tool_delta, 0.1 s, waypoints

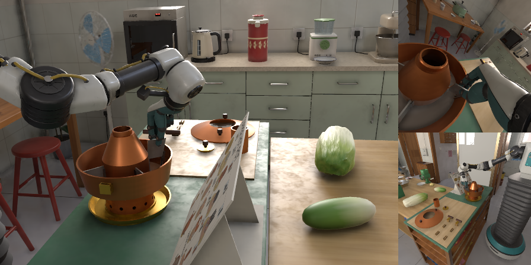R -131 401 998, -13 99 2, -51 -9 85, 0, tips 15 40 124, 25 52 126, 6 54 125, -10 43 56, -22 41 51. Base. Camera 567, -1 36 93, 100 4 0

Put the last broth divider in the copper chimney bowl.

R501499508500494499500t503515494i497490496m500493497r500500500l501499501 B500500500
